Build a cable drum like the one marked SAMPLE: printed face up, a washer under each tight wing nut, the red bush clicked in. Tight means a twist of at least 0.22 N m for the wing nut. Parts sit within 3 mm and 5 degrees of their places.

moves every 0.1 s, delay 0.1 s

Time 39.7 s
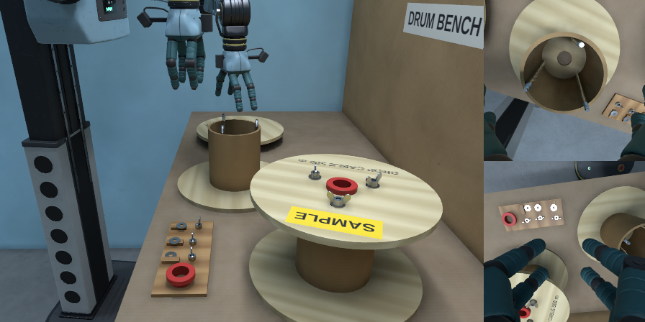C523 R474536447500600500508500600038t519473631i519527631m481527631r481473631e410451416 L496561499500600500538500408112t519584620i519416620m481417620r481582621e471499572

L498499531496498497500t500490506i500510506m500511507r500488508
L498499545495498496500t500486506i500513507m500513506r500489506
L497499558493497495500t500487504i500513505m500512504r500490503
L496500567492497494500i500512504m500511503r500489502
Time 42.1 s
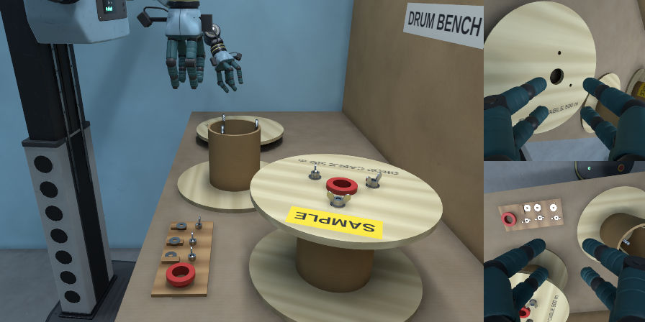C523 R473536447500600500508500600038t519473631i519527631m481527631r481473631e410451416 L490577622540576449543435438038t519527631i519473631m481473631r481527631e409487660

L498534551489497493500
L499539539490497493500
L500540524492497494500
L501538513494497495500
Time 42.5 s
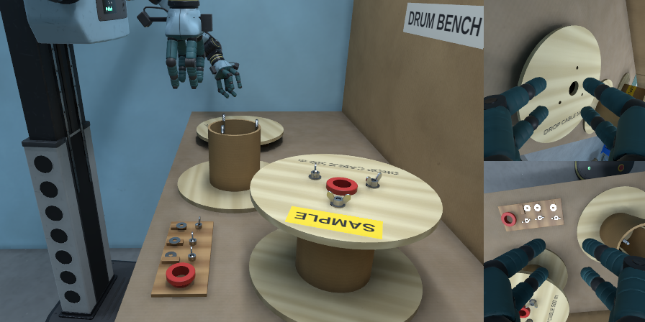C523 R473536447500600500508500600038t519473631i519527631m481527631r481473631e410451416 L490588638546566440540425448038t519527631i519473631m481473631r481527631e419494658

L500530505496498496500
L499521500497498497500
L499512499
hold
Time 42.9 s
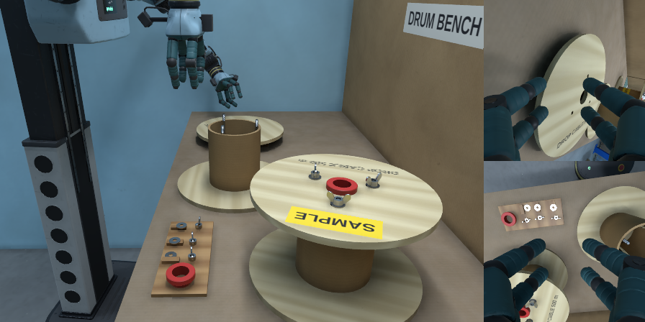C523 R474536447500600500508500600038t519473631i519527631m481527631r481473631e410451416 L490598640550560438538420453038t519527631i519473631m481473631r481527631e425501655

hold
hold
L499499499
hold
R498500500501500500500
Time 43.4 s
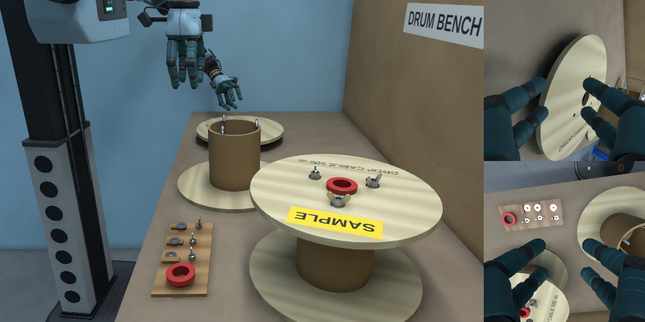C523 R474536447500600500508500600038t519473631i519527631m481527631r481473631e410451416 L490599640551560438538420453038t519527631i519473631m481473631r481527631e426501655

R498502502505501499500
R500504508513502497500e491510492
R503506515523503493500e484518487
R508506523533505489500e478528482
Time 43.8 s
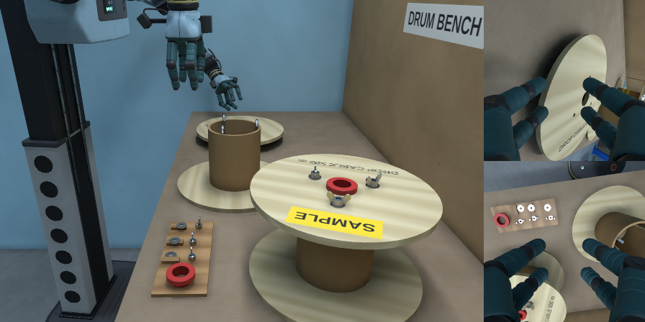C523 R474537450502599512510488599038t519473631i519527631m481527631r481473631e407454414 L490599640551560438538420453038t519527631i519473631m481473631r481527631e425501655

R515504532543508483500e472541478
R526498539550511478500e473555477
R537492543555516472500e476569479
R549487544556521469500
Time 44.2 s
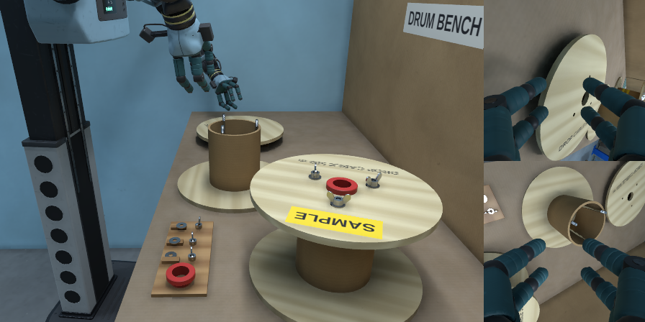C523 R482537463526578557511439578038t519473631i519527631m481527631r481473631e399469407 L490599640551560438538420453038t519527631i519473631m481473631r481527631e425501655

R556487544554527470500
R559494547549531476500e509594501
R556507555541531486500e527592513
R548523571530527497500e542585523
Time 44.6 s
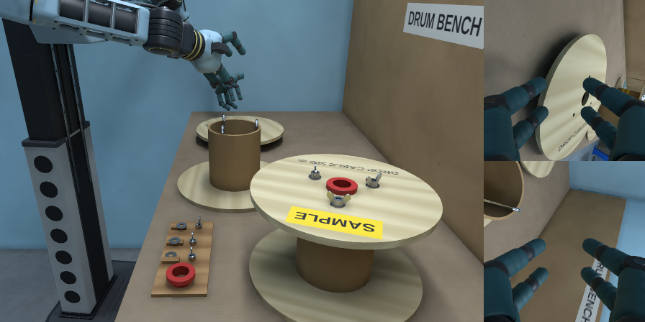C523 R501533478563525574505404529038t519473631i519527631m481527631r481473631e399498406 L490599640551560438538420453038t519527631i519473631m481473631r481527631e426501655

R532537593519519508500e555575534
R510546612507508515500e562562542
R485551624495496520500e565546547
R461552624485486521500e565531549
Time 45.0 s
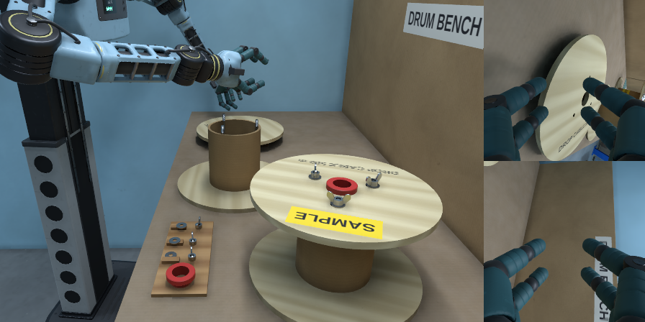C523 R509546510571522567519403512038t519473631i519527631m481527631r481473631e418521418 L490599640551560438538420453038t519527631i519473631m481473631r481527631e426501655

R444549613479479519500e561516548
R435544593476475515500e554506544
R437537570477475511500e545498537
R446528547481479508500e535495529
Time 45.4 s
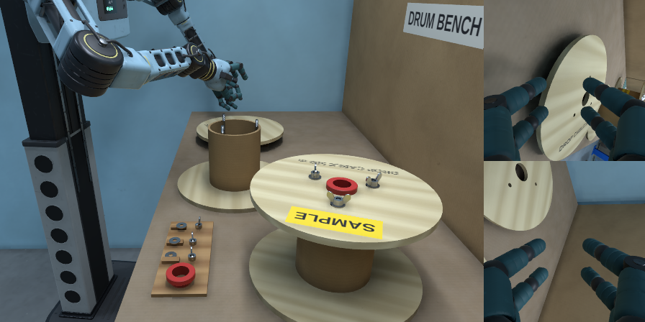C523 R491561543548549573530413540038t519473631i519527631m481527631r481473631e435526433 L490599640551560438538420453038t519527631i519473631m481473631r481527631e425501655

R462518528486485505500
R478510513
hold
R496501501499498501500
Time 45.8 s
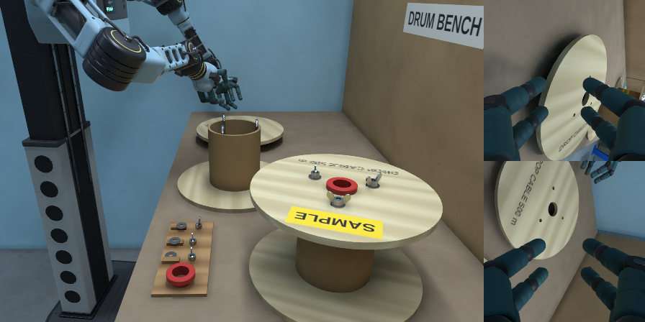C523 R481566550537560571527420553038t519473631i519527631m481527631r481473631e440525437 L490599640551560438538420453038t519527631i519473631m481473631r481527631e425501655

hold
hold
hold
R498505499
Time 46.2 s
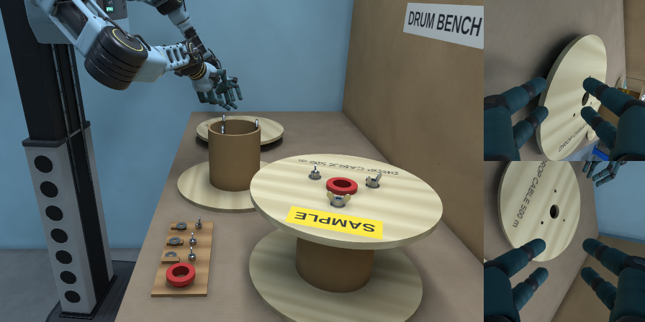C523 R481567550536560571527420554038t519473631i519527631m481527631r481473631e441524438 L490599640551560438538420453038t519527631i519473631m481473631r481527631e425501655

R498513499
R498529499
R499543499
R499555498
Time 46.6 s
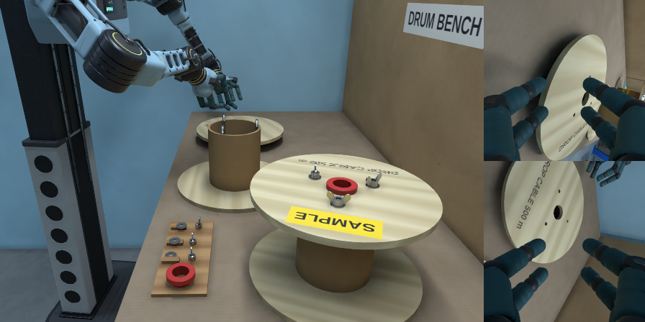C523 R481574551536560572527420554038t519473631i519527631m481527631r481473631e439528439 L490599640551560438538420453038t519527631i519473631m481473631r481527631e425501655

R498560498
R498557498
R498549498
R498536499
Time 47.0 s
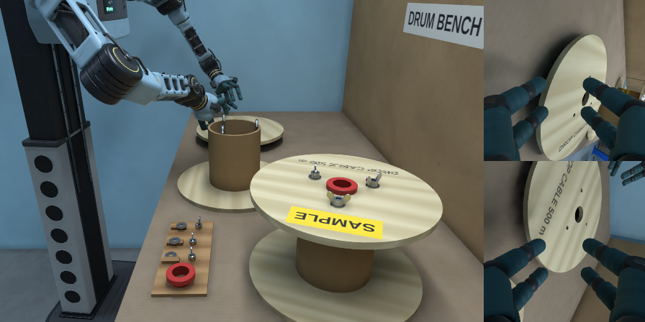C523 R481593550535560572527420554038t519473631i519527631m481527631r481473631e435534443 L490599640551560438538420453038t519527631i519473631m481473631r481527631e425501655

R498524499
R498513499
hold
R499501499
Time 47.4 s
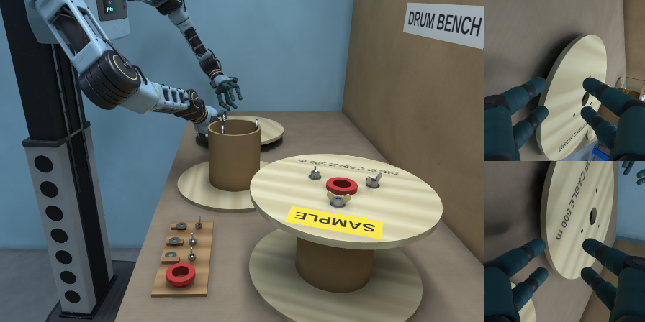C523 R480599550536560572527420554038t519473631i519527631m481527631r481473631e434537445 L490599640551560438538420453038t519527631i519473631m481473631r481527631e425501655

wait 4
R499499499
hold
R499499498
hold
hold
hold
R499504500 L499506499
R498511500 L499514499
